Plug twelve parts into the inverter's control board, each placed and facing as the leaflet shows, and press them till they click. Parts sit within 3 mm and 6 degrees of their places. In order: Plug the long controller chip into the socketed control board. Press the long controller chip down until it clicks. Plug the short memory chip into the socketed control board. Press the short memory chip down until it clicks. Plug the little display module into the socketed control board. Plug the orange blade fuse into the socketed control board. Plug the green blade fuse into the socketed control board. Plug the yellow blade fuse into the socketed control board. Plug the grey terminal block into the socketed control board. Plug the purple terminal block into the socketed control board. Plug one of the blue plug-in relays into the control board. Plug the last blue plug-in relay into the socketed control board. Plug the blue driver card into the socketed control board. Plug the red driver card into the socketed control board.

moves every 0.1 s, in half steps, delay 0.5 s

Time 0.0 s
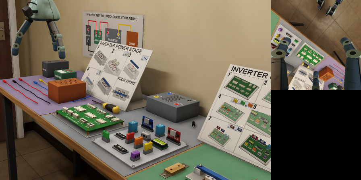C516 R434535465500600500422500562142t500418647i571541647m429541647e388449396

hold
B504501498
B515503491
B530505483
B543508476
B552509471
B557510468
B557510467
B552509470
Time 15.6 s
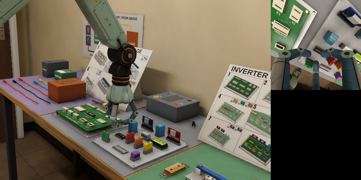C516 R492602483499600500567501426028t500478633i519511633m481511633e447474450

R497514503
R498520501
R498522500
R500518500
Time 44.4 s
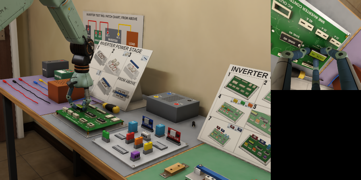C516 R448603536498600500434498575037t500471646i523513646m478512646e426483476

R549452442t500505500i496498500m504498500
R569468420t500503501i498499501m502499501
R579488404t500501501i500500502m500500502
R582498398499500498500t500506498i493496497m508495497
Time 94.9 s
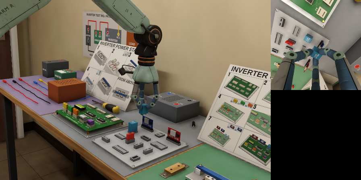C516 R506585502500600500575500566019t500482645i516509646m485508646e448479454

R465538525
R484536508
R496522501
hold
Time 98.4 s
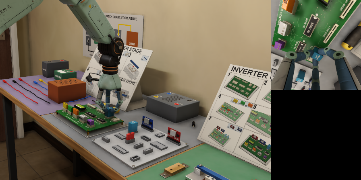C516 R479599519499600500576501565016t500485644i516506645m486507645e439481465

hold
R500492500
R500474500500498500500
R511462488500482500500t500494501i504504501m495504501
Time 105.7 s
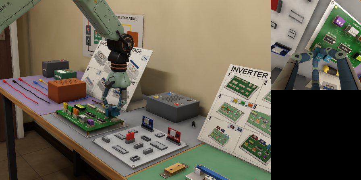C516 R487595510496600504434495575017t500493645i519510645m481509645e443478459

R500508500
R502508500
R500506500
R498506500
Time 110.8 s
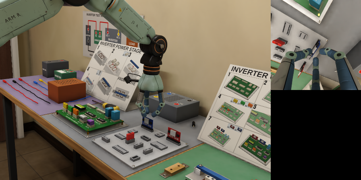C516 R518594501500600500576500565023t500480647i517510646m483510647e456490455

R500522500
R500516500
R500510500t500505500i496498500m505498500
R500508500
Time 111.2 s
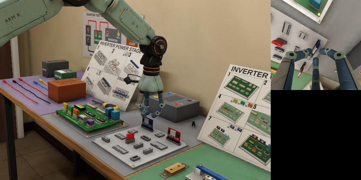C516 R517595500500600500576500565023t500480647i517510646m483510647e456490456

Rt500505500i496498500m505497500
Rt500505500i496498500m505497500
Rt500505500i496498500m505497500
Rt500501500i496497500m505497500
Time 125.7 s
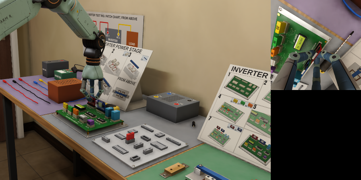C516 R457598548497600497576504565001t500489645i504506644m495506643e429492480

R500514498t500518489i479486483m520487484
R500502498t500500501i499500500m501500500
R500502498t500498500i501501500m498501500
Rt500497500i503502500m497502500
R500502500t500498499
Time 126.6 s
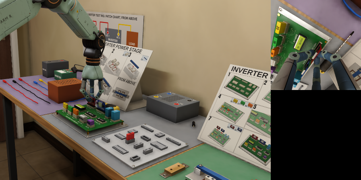C516 R457598547497600497576504565007t500486645i506508645m492508644e429492480

R498432500t500480501i520509501m481509502
R497412497500500498500t500469502i531515502m470515503
R494392492t500462500i536519501m464519502
R489382485502500499500t500469500i531516501m469516501
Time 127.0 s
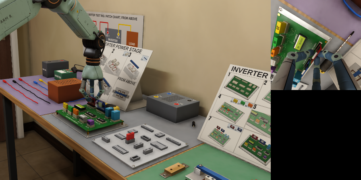C516 R457596547497600497576504565009t500485645i508508645m492508644e429491480

R477390468
R462402452500500498500
R451440437500500498500
R447478432m498501500
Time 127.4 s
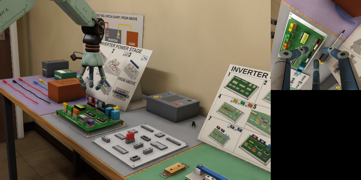C516 R457577547498600498576503565066t500456647i534521647m466521647e426481474

R451496437500500500500
R462500452
R479500474
hold
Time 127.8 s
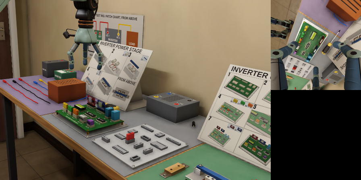C516 R449557537500600500576500565108t500437647i554531647m447531647e419465461

hold
hold
hold
hold
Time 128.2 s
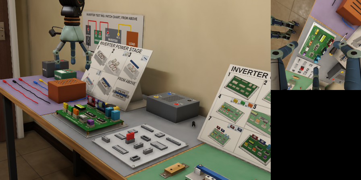C516 R441557526500600500576500565109t500437647i554531647m446531647e414457452

hold
hold
hold
hold
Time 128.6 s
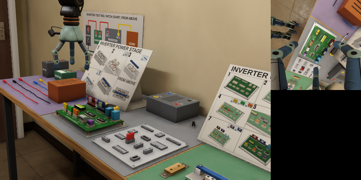C516 R441557526500600500576500565109t500437647i554531647m446531647e415457452

hold
hold
hold
hold
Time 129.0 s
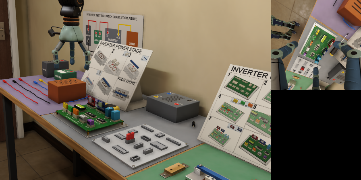C516 R441557526500600500576500565109t500437647i554531647m446531647e415457452

hold
hold
hold
hold
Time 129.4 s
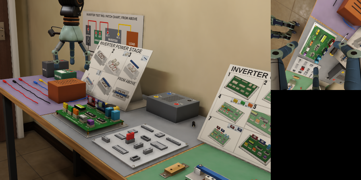C516 R441557526500600500576500565109t500437647i554531647m446531647e415457452

done
